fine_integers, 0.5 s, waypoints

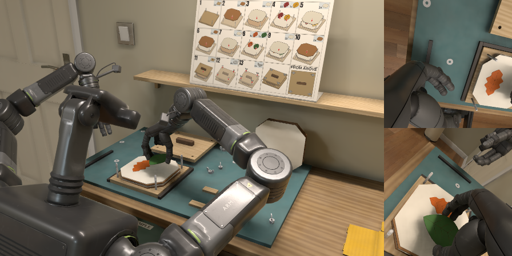R 525 40 91, 0 0 -100, 1 100 0, 50, tips 15 14 125, 24 78 126, 6 79 126, -10 40 65, -21 39 58. L 526 246 149, -51 -72 -46, -35 -32 88, 37, tips 14 -21 124, 24 -73 125, 6 -73 125, -10 -41 66, -21 -39 59. Base. Camera -238 -512 578, 80 46 -39, 49 -87 -1
52451,4018,9072,85,31398,36,4953,1490,1395,12455,2418,7797,12569,613,7899,12572,-998,4001,6476,-2104,3882,5840,52642,24564,14906,19360,-7213,-3207,3660,1449,-2103,12399,2411,-7254,12494,631,-7271,12487,-992,-4051,6595,-2127,-3902,5947,0,0,0

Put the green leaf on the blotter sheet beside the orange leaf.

52461,4016,7279,-56,31405,21,4693,1560,1617,12447,2408,7746,12566,613,7807,12562,-957,4047,6543,-2071,3884,5896,52662,24569,14895,19355,-7212,-3208,3606,1464,-2119,12388,2408,-7260,12492,628,-7278,12483,-1003,-4060,6539,-2101,-3896,5951,-1,-17,-4
